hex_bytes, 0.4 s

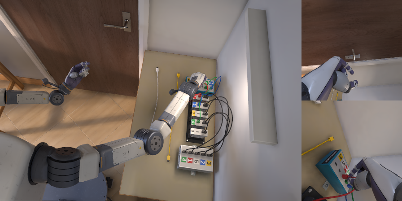R 326 1118 591, 61 79 4, 6 -10 99, 0, tips 15 40 123, 17 53 125, 6 44 67, -10 42 58, -22 41 53. L -276 991 615, 86 -47 18, 6 -26 -96, 10, tips 15 -29 125, 16 -64 125, 6 -43 74, -10 -40 66, -22 -39 60. Base. Camera 2000, 4 91 40, 100 -4 0

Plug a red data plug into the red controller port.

800800800800800800E058017A580B7F485880280180C82C8027F98257FD7FE81F800800800800800800E54800800800800800800800800800800800800800800800800800800
